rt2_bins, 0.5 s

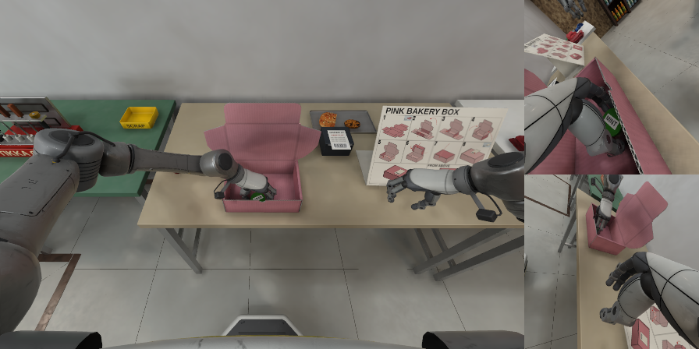R 466 -408 174, 7 -5 -100, 57 82 0, 43, tips 14 21 134, 26 81 136, 7 81 135, -11 43 71. L 567 15 26, 9 -3 -100, 0 100 -3, 63, tips 12 -11 134, 25 -90 136, 7 -90 136, -11 -43 71. Base. Head 0 52. Camera 131 -2 732, 61 0 -79, 0 -100 0

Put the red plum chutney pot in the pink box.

0 128 128 128 128 128 128 148 128 128 128 128 128 128 128 128 128 128 128 128 133 147 207 128 128 142 100 128 128 128 128 128 128 128 128 128 128 128 128 128 128 128 128 128
